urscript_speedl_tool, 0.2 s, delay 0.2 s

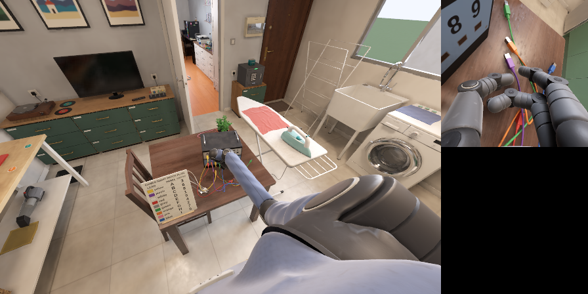R 123 952 731, 63 77 7, 56 -39 -73, 0, tips 0 -13 168, 15 17 178, -15 -25 119. Base. Camera 1736, 0 69 72, 100 0 0

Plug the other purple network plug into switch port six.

speedl(in_tool([0.003, 0.022, 0.003, 0.30, -0.10, 0.45]), a=5)
rq_move(255)
set_thumb([0.000, 0.000, 0.000])
set_index([0.000, 0.000, 0.000])
set_middle([0.000, 0.000, 0.000])
set_base([0.000, 0.000, 0.00])
